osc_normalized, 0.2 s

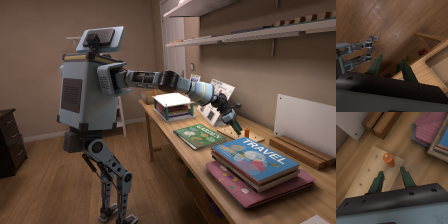R 341 -878 69, 12 -56 -82, -98 -20 -1, 46. L 361 299 292, 0 -2 -100, 100 -2 0, 50. Base. Camera -669 -1200 535, 73 61 -31, 62 -78 -7

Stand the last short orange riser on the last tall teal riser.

[0.034, -0.126, -0.014, 0.000, 0.000, 0.000, 0.17, 0.000, 0.000, 0.000, 0.000, 0.000, 0.000, 0.08, 0.000, 0.000, 0.000]
